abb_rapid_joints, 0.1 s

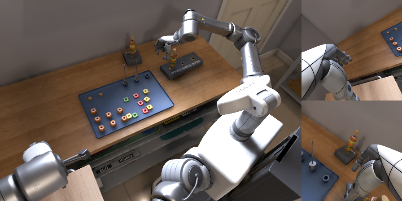R joints 67 71 -44 108 -107 76 -121, 612 -215 150, 0 21 -98, 100 -6 -1, 18, tips 16 27 122, 17 75 123, 7 47 80, -11 44 71. L joints 124 128 -86 108 -75 90 -172, 360 505 324, 0 0 -100, -100 0 0, 104, tips 9 10 133, 25 -112 135, 6 -113 135, -11 -113 131. Torso joints 555. Camera 33 485 967, 39 -45 -80, -69 -72 6
T_ROB_R: MoveAbsJ [67.5,71.2,-44.0,107.8,-106.8,76.4,-121.3], vmax, fine, tool0;
T_ROB_R: g_MoveTo 18.0;
T_ROB_R: Set_thumb [15.8,26.7,121.9];
T_ROB_R: Set_index [17.3,75.1,123.4];
T_ROB_R: Set_middle [6.7,46.8,79.9];
T_ROB_R: Set_ring [-10.7,43.6,71.4];
T_ROB_L: MoveAbsJ [124.1,128.4,-86.2,108.4,-75.0,90.1,-172.3], vmax, fine, tool0;
T_ROB_L: g_MoveTo 103.7;
T_ROB_L: Set_thumb [8.8,10.0,133.1];
T_ROB_L: Set_index [24.9,-112.5,134.8];
T_ROB_L: Set_middle [6.5,-112.6,135.3];
T_ROB_L: Set_ring [-11.3,-113.3,131.3];
Set_torso [555.5];

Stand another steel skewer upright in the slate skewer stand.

T_ROB_R: MoveAbsJ [66.0,65.3,-46.0,106.8,-112.3,73.3,-116.8], vmax, fine, tool0;
T_ROB_R: g_MoveTo 17.9;
T_ROB_R: Set_thumb [15.8,26.6,121.9];
T_ROB_R: Set_index [17.1,75.1,123.3];
T_ROB_R: Set_middle [6.7,46.8,80.0];
T_ROB_R: Set_ring [-10.7,43.6,71.1];
T_ROB_L: MoveAbsJ [124.1,128.5,-86.2,108.4,-74.9,90.2,-172.3], vmax, fine, tool0;
